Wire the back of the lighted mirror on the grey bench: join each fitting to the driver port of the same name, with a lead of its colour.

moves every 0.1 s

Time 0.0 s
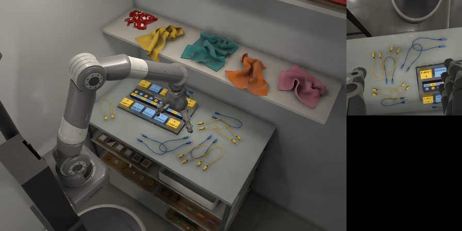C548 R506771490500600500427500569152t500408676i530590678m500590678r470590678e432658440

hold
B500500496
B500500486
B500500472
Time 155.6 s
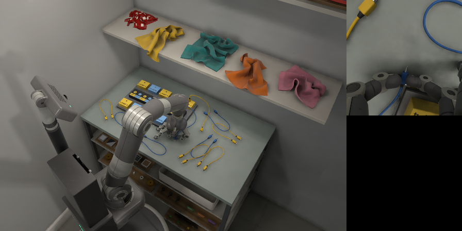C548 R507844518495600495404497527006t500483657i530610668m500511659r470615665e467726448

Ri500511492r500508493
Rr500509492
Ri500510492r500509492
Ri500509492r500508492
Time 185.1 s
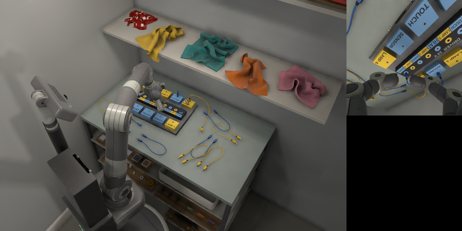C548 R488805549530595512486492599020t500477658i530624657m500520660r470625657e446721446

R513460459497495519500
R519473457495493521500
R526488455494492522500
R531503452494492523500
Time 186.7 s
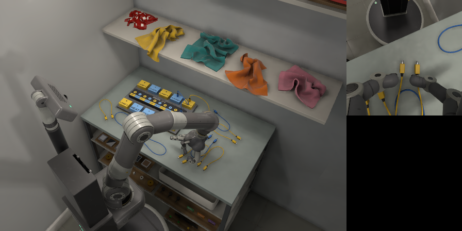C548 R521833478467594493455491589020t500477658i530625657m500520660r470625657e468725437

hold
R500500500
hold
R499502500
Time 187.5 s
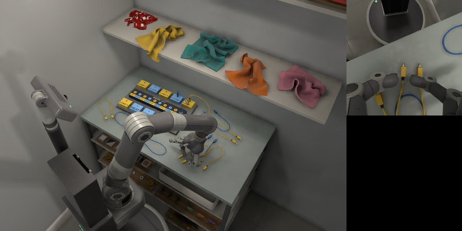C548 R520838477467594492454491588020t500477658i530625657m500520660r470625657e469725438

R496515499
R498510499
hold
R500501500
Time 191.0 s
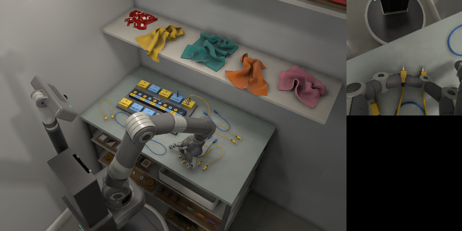C548 R519843477467594493454491588006t500483657i530606671m500512659r470610668e470725438

R500499500i500492505r500492505
R500496500
R500488500r500492505
R500479502499501499500i500499500r500492505
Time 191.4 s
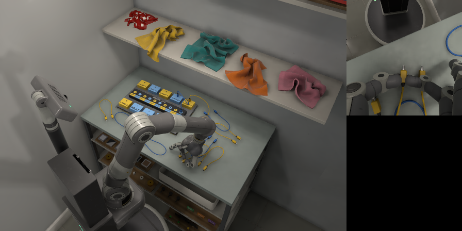C548 R519840477467594493454491588006t500483657i530598675m500512659r470603672e469725438

R500469506500503498500r500493504
R500459510501506497500
R500451515501509495500i500498501r500498501
R501446520501511494500
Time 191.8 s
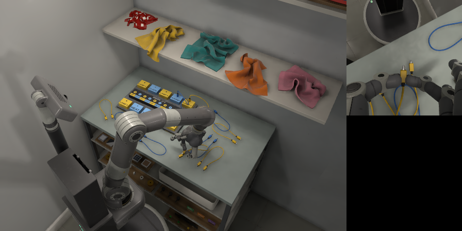C548 R519823482472596496462492592006t500483657i530598675m500512659r470597676e459722436

R501446521501514493500
R502447520500518492500
R503449516499522492500
R504452511499526493500
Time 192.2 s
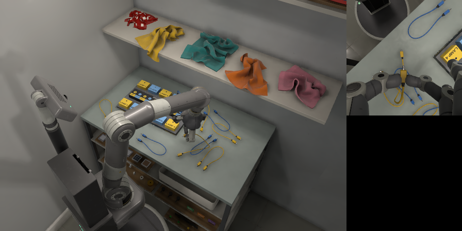C548 R520799490484599502487496599006t500483657i530596676m500512659r470597676e449720435

R505455506498530494500
R506457502497532494500
R507459501496533494500
R506459500495534495500
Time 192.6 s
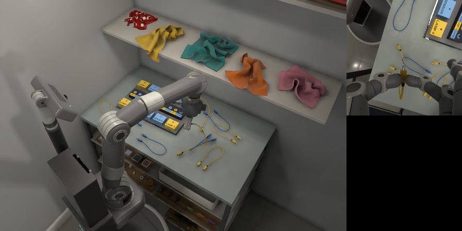C548 R523779492495600502535499594006t500483657i530596676m500512659r470597676e446719434

R505464499495534496500
R503471498494534496500
R500479497494534497500
R498488496495535498500
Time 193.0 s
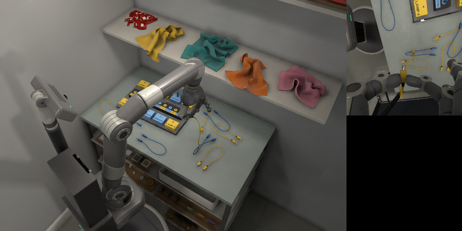C548 R524766491501600495578503563006t500483657i530596676m500512659r470597676e448720435

R495496493496535499500
R493501492496534499500
R492504492496534500500
R492505493496535501500
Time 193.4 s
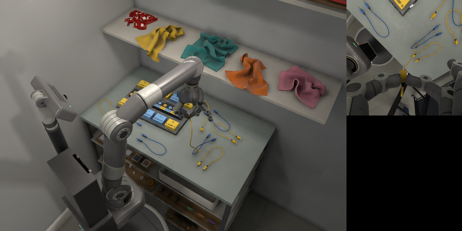C548 R521765487498599489599504514006t500483657i530596676m500512659r470597676e448719435

R492505492496535501500
R491504492496534501500
R491504492496534502500
R492504493496534503500
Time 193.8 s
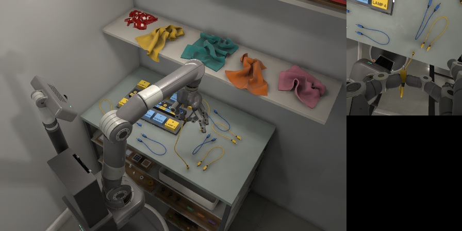C548 R518767484490599487594505467006t500483657i530596676m500512659r470597676e447719435

R492507493496535503500
R491510495496534503500
R492517499496534505500
R494527504496534506500
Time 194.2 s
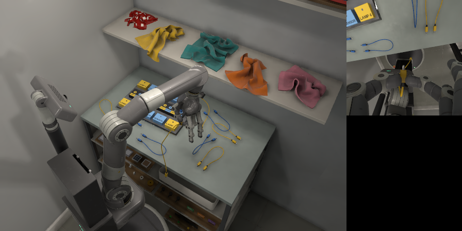C548 R513772482477597490558506419006t500483657i530596676m500512659r470597676e448719435

R495539510495533508500
R494547516495532510500
R495549524496531512500
R494545530498530515500e528507509
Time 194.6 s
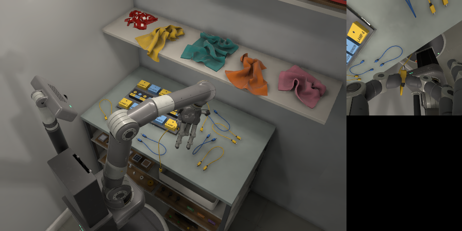C548 R510792490459591499512504401006t500483657i530596676m500512659r470597676e455721438

R493538538500528518500e533510510
R493531546502525520500
R492528552504521521500
R491527554506517521500
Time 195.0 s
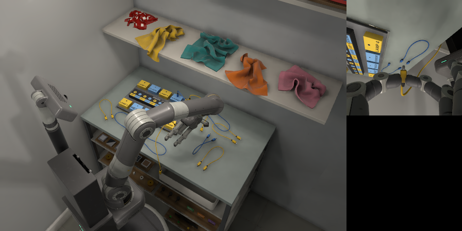C548 R507806510437575520473502404006t500483657i530596676m500512659r470597676e471727444

R493528552507512521500
R495530550507507520500
R497531544507502518500
R497530536506499514500
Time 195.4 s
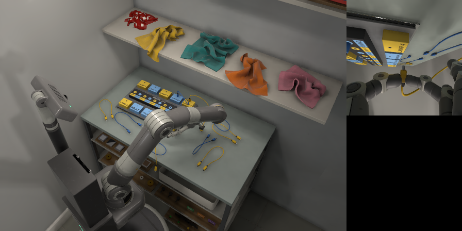C548 R504819531420550533462500408006t500483657i530596676m500512659r470597676e490740455

R498524525504499509500
R499516515503499505500
R500508506502500502500
hold
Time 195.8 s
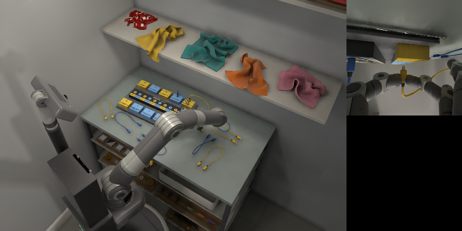C548 R504827539415541533464500407006t500483657i530596676m500512659r470597676e498749460

hold
hold
R500502502499500500500
R499504503499500501500
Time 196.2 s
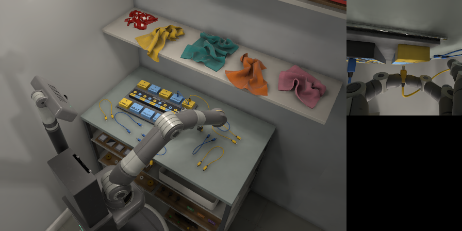C548 R504827539415541533463499407006t500483657i530596676m500512659r470597676e498749460

R499505502499500501500
R500505501
R500504500
hold
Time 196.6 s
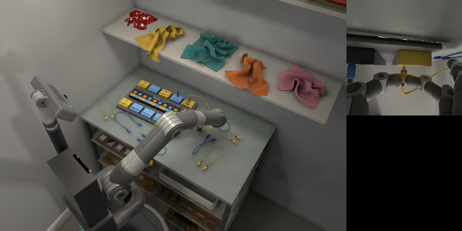C548 R503829540415541533463498407005t500483657i530596676m500512659r470597676e499750461

R502501499
R503502499t500506497i500499500m500492497r500499500
R503503499t500505497m500493498
R501503500t500506497i500499500m500492497r500499500
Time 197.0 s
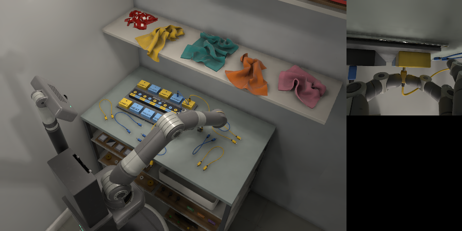C548 R504830539415541533463498407005t500484657i530595676m500512660r470596676e499751461

Rt500503498i500499500m500495498r500498500
hold
R500501500t500504498m500493496
Rt500505497i500501500m500491495r500501500
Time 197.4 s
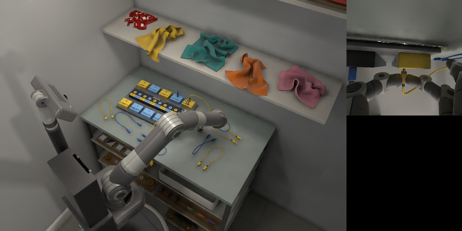C548 R504830540415541533463498407005t500484657i530594677m500512661r470594676e499751462

Rm500490494
Rt500504499
Rt500504499m500494497
Rt500502503i500530480m500500503r500530481
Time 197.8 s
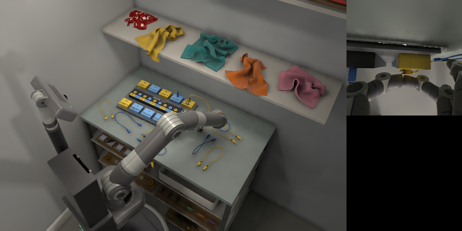C548 R504831540415541533463498407000t500487656i530595676m500506657r470595676e499751462

Rt500503502
hold
Rt500502499i500507494m500496498r500507494
Ri500495504r500497503
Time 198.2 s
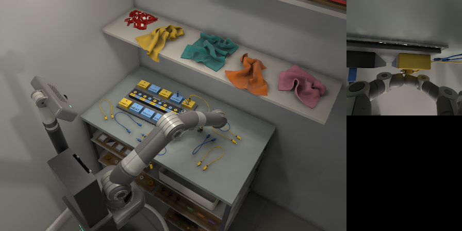C548 R504831540415541533463498407000t500488658i530624658m500508661r470624658e499751462

Ri500494505r500494505
Ri500494505r500493506
Rt500502499i500494504
Ri500494505r500496503
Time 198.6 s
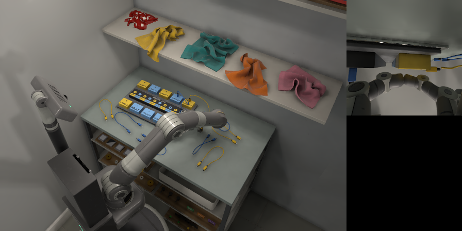C548 R504831540415541533463498407000t500488658i530617663m500508660r470617663e499751462

Rt500501499i500495504r500499501
Ri500496503m500497498r500499500
Rr500499500
Rr500499500
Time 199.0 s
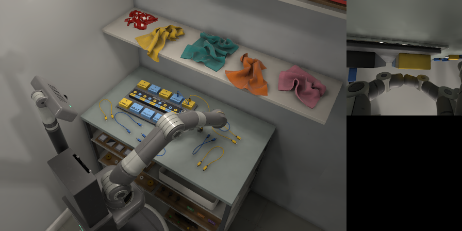C548 R504831540415541533463498407000t500488658i530611667m500507660r470615665e499751462

Rr500496503
hold
Rt500499499i500503498m500500499r500499501
R500499500t500493500i500509494m500508500r500507495
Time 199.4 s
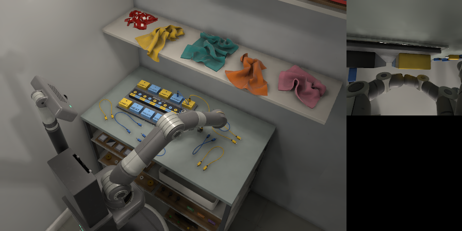C548 R504831540415541533463498407000t500487658i530611667m500508660r470612667e499751462

Rt500489500i500513490m500514500r500512490
Rt500490500i500511491r500511491
Ri500505495
Rt500497500i500505496
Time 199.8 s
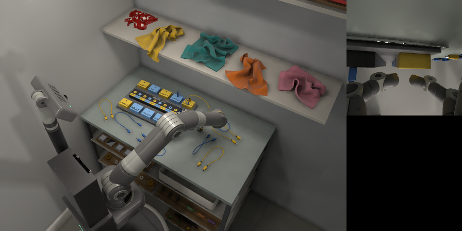C548 R504830540415541533463498407020t500477658i530621660m500520660r470623658e499751462

hold
hold
Ri500501499
hold
Rt500501500
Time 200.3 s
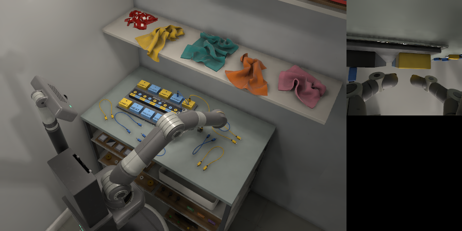C548 R504830540415541533463498407022t500476658i530625657m500521660r470624657e499751462

R500500500500500499500
R499498500496499492500
R498496501492499482500
R496494501489499474500e459467500
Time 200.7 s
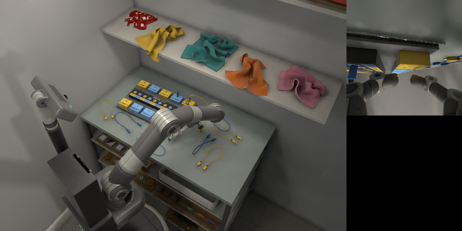C548 R504830540423558528464497407021t500477658i530625657m500521660r470624657e493746462

R496495500487499469500e452466499
R497494501486499467500e449469499
R497493502486499467500
R498494501487498470500
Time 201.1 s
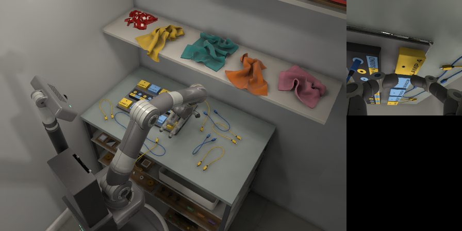C548 R503828540459591511463495407021t500477658i530625657m500521660r470624657e473733462

R498495501489498474500
R499497501493499483500
R499499500497500493500
hold
